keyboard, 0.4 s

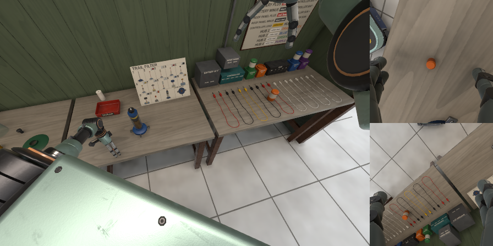R 229 195 448, 0 100 0, -93 0 37, 126, tips 0 -75 146, 12 74 147, -12 74 147. L -460 825 409, 2 100 -3, -64 3 77, 125, tips 0 70 147, 12 -72 147, -12 -72 147. Base. Camera 865, 0 81 58, 100 0 0

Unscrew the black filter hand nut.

L> d1 r14 w1 x11 thumb 0 -13 0 index 0 12 0 middle 0 12 0
